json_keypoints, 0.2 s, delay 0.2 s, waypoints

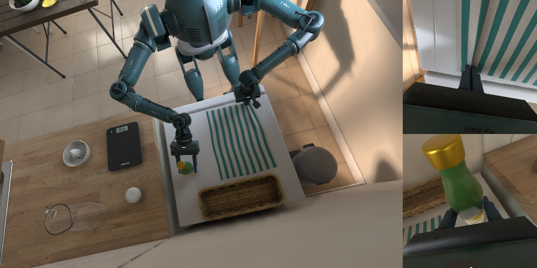R 660 -295 103, 81 -26 -53, -31 -95 0, 55. L 427 66 14, -1 1 -100, -14 -99 -1, 3. Base. Camera 836 -146 931, -35 -5 -94, 31 94 -16
{"right": {"points": [563.0, -262.9, 166.9, 671.4, -259.0, 103.3, 648.3, -330.2, 103.6]}, "left": {"points": [428.6, 64.1, 133.7, 425.7, 54.5, 13.6, 429.0, 76.9, 13.9]}, "base": [0.0, 0.0, 0.000]}

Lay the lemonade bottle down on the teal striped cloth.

{"right": {"points": [561.9, -261.7, 220.1, 668.9, -261.8, 156.9, 649.0, -324.0, 156.9]}, "left": {"points": [427.5, 64.9, 134.6, 424.3, 53.6, 14.5, 427.9, 78.5, 14.7]}, "base": [-0.2, 0.2, 0.000]}
